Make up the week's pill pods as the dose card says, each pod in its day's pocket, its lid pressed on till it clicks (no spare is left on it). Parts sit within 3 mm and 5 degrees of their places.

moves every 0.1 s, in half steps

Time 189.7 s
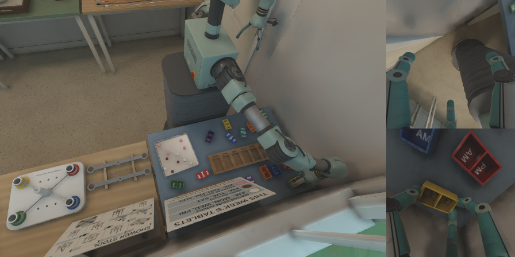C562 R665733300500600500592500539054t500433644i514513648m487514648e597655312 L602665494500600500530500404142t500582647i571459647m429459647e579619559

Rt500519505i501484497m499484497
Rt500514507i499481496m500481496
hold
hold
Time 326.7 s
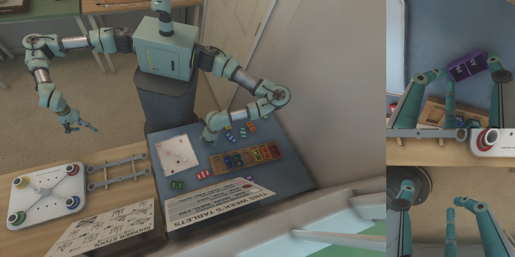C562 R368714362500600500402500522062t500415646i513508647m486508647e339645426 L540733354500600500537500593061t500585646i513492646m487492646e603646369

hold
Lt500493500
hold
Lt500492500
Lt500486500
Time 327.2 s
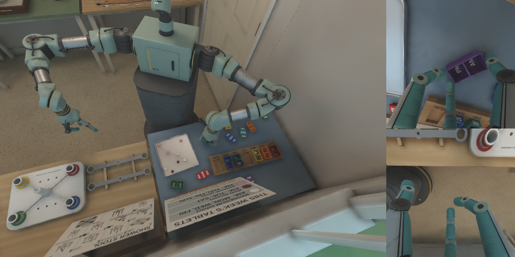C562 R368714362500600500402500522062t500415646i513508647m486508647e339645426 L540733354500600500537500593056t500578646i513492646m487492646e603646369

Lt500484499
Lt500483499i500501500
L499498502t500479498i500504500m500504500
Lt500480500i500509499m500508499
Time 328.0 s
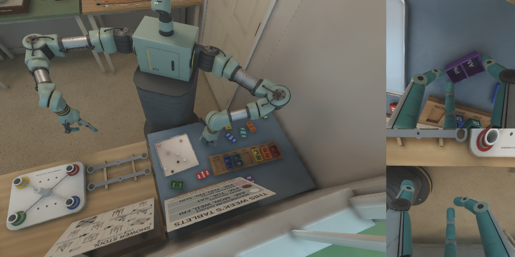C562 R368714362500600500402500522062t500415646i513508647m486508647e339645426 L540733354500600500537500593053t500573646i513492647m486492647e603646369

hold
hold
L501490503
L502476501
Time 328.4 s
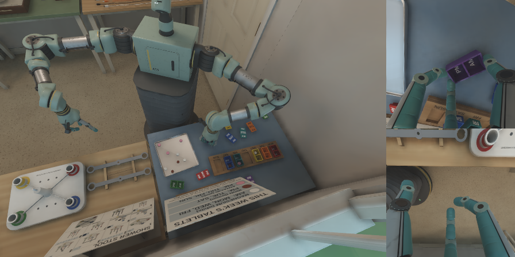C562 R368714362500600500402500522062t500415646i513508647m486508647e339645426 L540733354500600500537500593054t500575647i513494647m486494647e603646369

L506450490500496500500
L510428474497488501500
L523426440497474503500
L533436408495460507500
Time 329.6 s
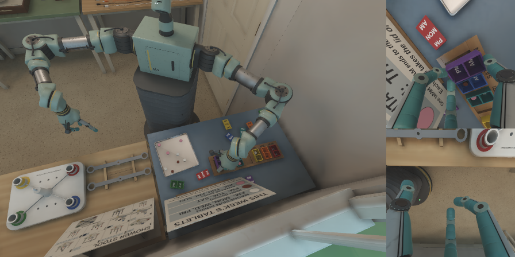C562 R368714362500600500402500522062t500415646i513508647m486508647e339645426 L555722312491599493477505597054t500575647i513494647m486494647e603643369

hold
L500504500498498499500
hold
hold
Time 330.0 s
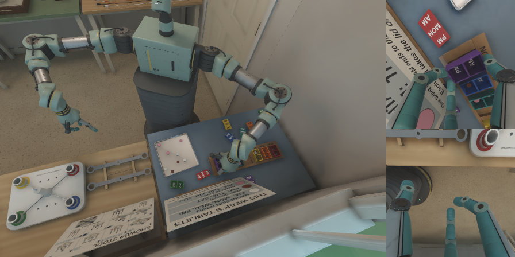C562 R368714362500600500402500522062t500415646i513508647m486508647e339645426 L556725310491599491474506596054t500575647i513494647m486494647e603644369

L501498503
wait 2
L501500503497502501500
L501502503
L501504503
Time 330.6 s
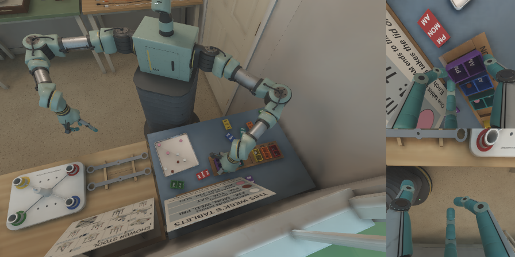C562 R368714362500600500402500522062t500415646i513508647m486508647e339645426 L556725310490599490474507596054t500575647i513494647m486494647e603644369

L500506500498500499500
L500506500
L501504503
L503502508
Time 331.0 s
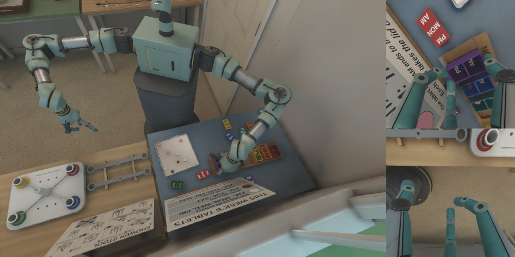C562 R368714362500600500402500522062t500415646i513508647m486508647e339646426 L556726310491599490475508596054t500575647i513494647m486494647e603645369

L503502508
L503502508
L500502504
L501504503501500498500
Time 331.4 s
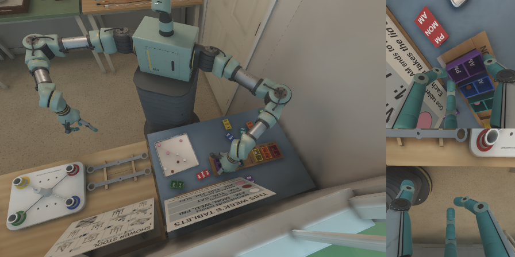C562 R368714362500600500402500522062t500415646i513508647m486508647e339645426 L557727311491599490474508596054t500575647i513494647m486494647e603645370

L498506499504500495500
L496508499511500489500
L495508496514500486500
L495506496512502485500
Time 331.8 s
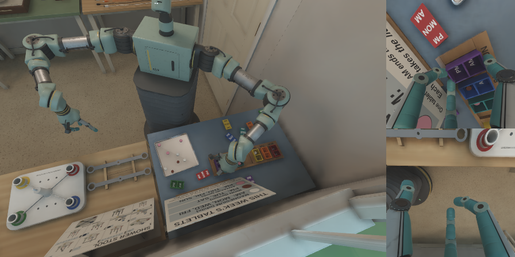C562 R368714362500600500402500522062t500415646i513508647m486508647e339645426 L556728311494600493474505597054t500575647i513494647m487494647e600645366

L497502497509502488500
hold
hold
L499498502501500498500
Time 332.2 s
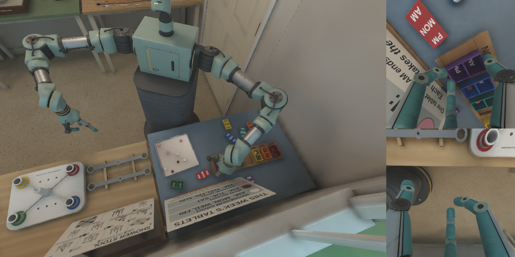C562 R368714362500600500402500522062t500415646i513508647m486508647e339645426 L556729310500600498475502597054t500575647i513494647m487494647e597644363

hold
hold
Lt500498501i500498500m500498500
Lt500494504i500497499m500496499
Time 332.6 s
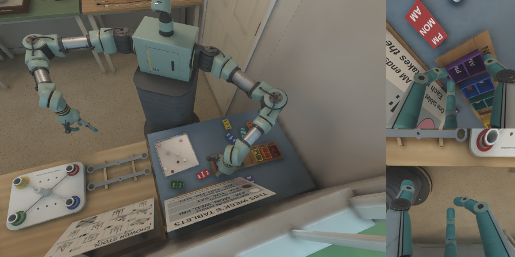C562 R368714362500600500402500522062t500415646i513508647m486508647e339645426 L556729310500600498475502597055t500576647i513492647m487492647e597644363

Lt500487506i500496499m500495499
Lt500485506
Lt500487505i501501499m500500499
Lt500495503i501505500m500505500
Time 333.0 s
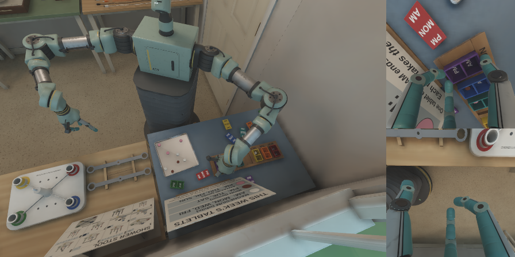C562 R368714362500600500402500522062t500415646i513508647m486508647e339645426 L556729311500600499475501597056t500572651i514488646m486488646e597644363

Lt500505499i500510500m501509500
hold
Lt500511495i499502500m500502500
Lt500516492
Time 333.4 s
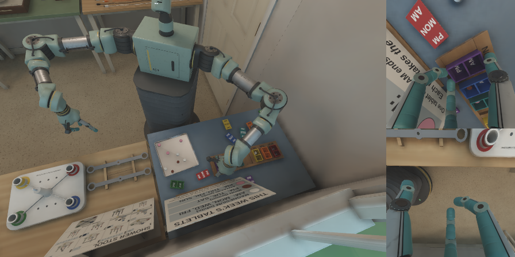C562 R368714362500600500402500522062t500415646i513508647m486508647e339646426 L556729310500600499475501597057t500580649i514493647m487493647e596644362

Lt500518490i499498499
L500496504t500505497i499499499m500499499
Lt500495503
Lt500491505i500501499m501500499
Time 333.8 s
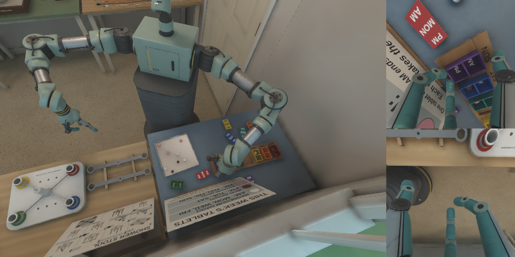C562 R368714362500600500402500522062t500415646i513508647m486508647e339645426 L556729310500600498475502597065t500590644i513491646m487491646e597644363

L500496500i500502500m501501500
L501498496i501503500
L501490496i501504501m500501501
L501482496i501503501
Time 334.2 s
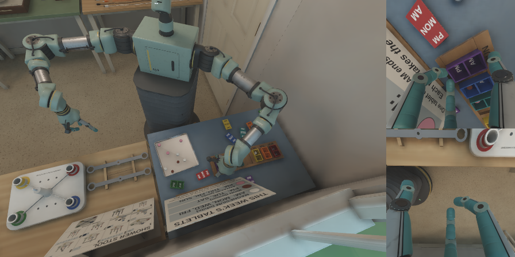C562 R368714362500600500402500522062t500415646i513508647m486508647e339645426 L556729309500600498475502597061t500586646i514494647m487492647e597644362

Li500500501
Li499498500
L501494503t500499501
hold
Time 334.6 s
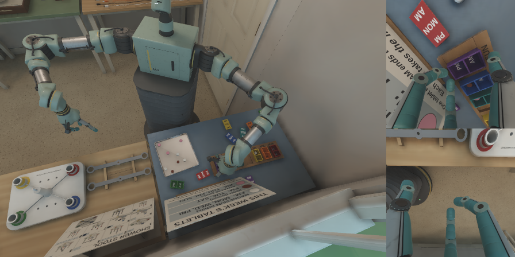C562 R368714362500600500402500522062t500415646i513508647m486508647e339645426 L556727309500600498475502597061t500586646i513493647m487492647e597643363

L499498502t500499500
L499504502
L499510502
L501500503
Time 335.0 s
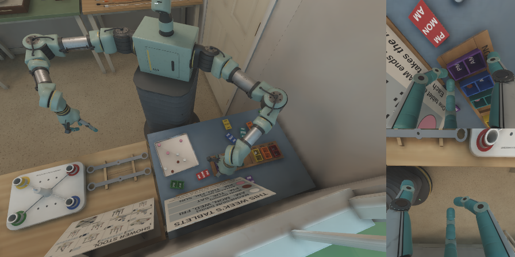C562 R368714362500600500402500522062t500415646i513508647m486508647e339645426 L556728309500600498475502597060t500585646i513492647m487492647e597643362

L501482503
L496470500500496500500
L490468498500492500500
L469472492500478500500
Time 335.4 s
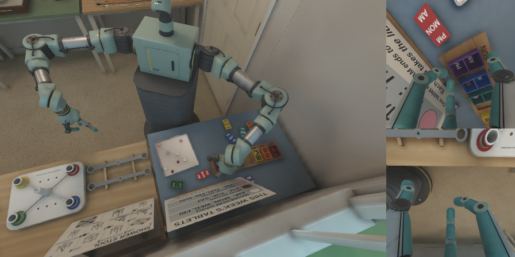C562 R368714362500600500402500522062t500415646i513508647m486508647e339645426 L555725309500600498473502596061t500585646i513492647m487492647e597642363

L441472482500458500500
L405478468502434501500
L375484459502412501500
L353492453501396503500
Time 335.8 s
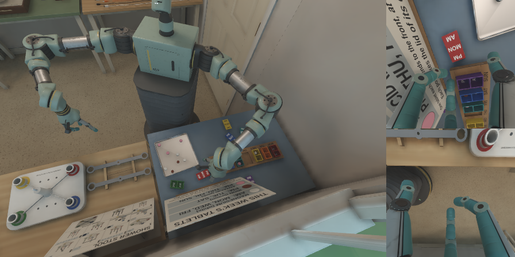C562 R368714362500600500402500522062t500415646i513508647m486508647e339645426 L541722303501600499440501580061t500585646i513492647m487492647e588641355

L341496450501386503500
L343500451499388502500
L351504454500394500500
L377514464500412500500
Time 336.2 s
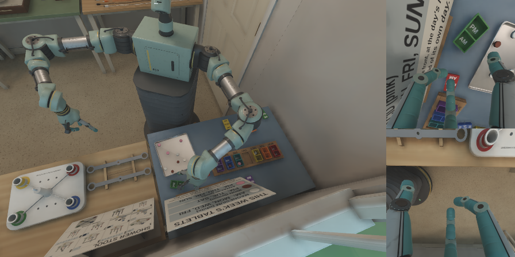C562 R368714362500600500402500522062t500415646i513508647m486508647e339645426 L516722295501600500405500532061t500585646i513492647m487492647e568644343

L407524473500434500500
L446526486499458502500
L473520492
L491512496
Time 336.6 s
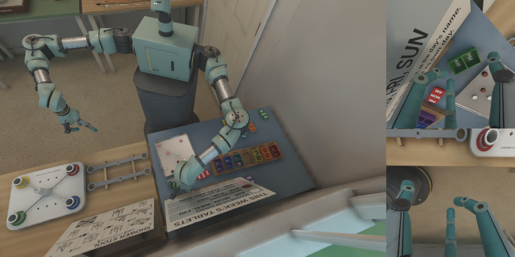C562 R367715362500600500402500522062t500415646i513508647m486508647e339645426 L507726292500600501400500509061t500585646i513492647m487492647e556648339

hold
hold
hold
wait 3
L505496504
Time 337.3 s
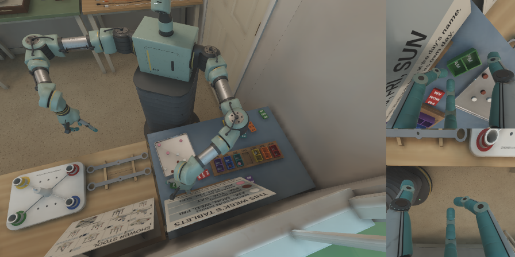C562 R367714362500600500402500522062t500415646i513508647m486508647e339645426 L506727292500600500400500509061t500585646i513492647m487492647e556649339

hold
hold
hold
L504506501
